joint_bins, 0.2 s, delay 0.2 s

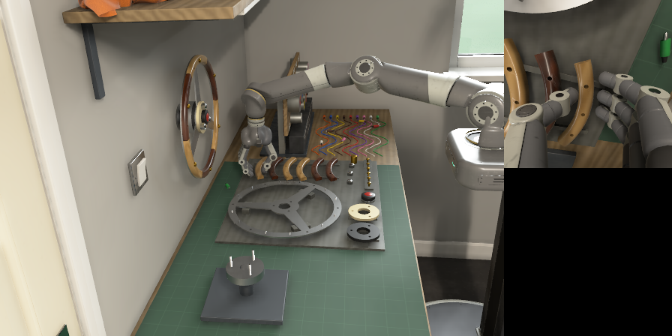R joints 28 77 41 39 -65 84 -39, 802 -202 35, 3 1 -100, 98 21 3, 29, tips 0 -27 176, 30 25 178, 0 25 178, -30 25 178. Torso joints 811. Base. Camera 473 1546 879, 18 -89 -43, -98 -17 -6

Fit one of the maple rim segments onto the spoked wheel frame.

128 128 128 128 128 128 128 31 128 130 128 128 127 128 128 127 128 128 127 128 128 128 128 128
